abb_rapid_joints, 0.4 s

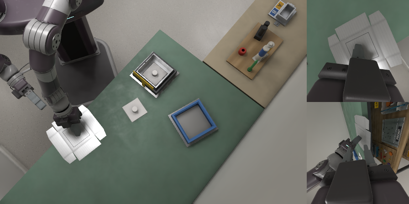R joints 23 56 62 95 -46 -94 65, 377 -148 76, 84 43 -32, -28 -16 -95, 36. L joints -38 74 2 89 68 -25 -50, 512 -49 19, 55 8 -83, -22 -95 -24, 0. Torso joints 848. Base. Camera 818 149 1314, -24 10 -96, 32 95 2
T_ROB_R: MoveAbsJ [22.7,55.9,62.0,94.9,-46.3,-93.6,64.8], vmax, fine, tool0;
T_ROB_R: g_MoveTo 36.0;
T_ROB_L: MoveAbsJ [-37.8,74.1,1.9,89.4,67.9,-25.5,-50.1], vmax, fine, tool0;
T_ROB_L: g_MoveTo 0.0;
Set_torso [847.7];
Set_base [0.0,0.0,0.0];

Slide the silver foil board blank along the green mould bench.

T_ROB_R: MoveAbsJ [22.7,55.8,62.1,95.0,-46.3,-93.7,64.8], vmax, fine, tool0;
T_ROB_L: MoveAbsJ [-37.8,68.7,1.6,94.1,70.1,-24.9,-52.6], vmax, fine, tool0;
